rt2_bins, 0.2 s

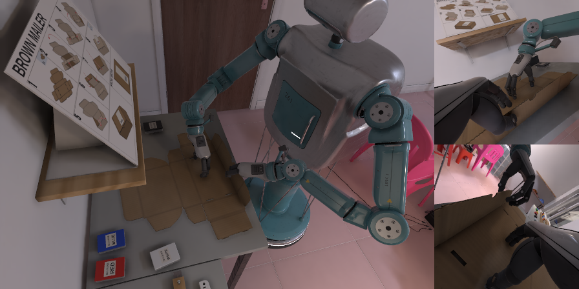R 474 -75 16, 12 2 -99, 9 100 3, 79, tips 15 0 125, 20 96 125, 4 93 125. L 385 45 59, 12 -49 -86, -91 31 -29, 21, tips 16 -33 122, 20 -64 123, 4 -73 123. Base. Camera 776 473 822, -38 -56 -73, -87 48 9

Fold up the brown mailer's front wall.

0 128 128 128 128 128 128 40 128 128 128 128 128 128 128 128 128 142 128 128 133 148 143 236 127 130 129 128 127 129 128 128 128 128 128 128
